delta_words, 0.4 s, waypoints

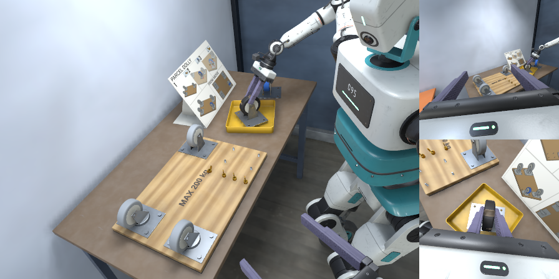R 67 801 1213, -52 83 -21, -37 0 93, 30. L 47 492 286, -54 7 84, 84 -3 55, 128. Base. Camera 919, -10 64 76, 99 15 0

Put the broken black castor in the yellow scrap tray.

R down 9 near 1 close 10 L near 1 tipaway 0 B500500500
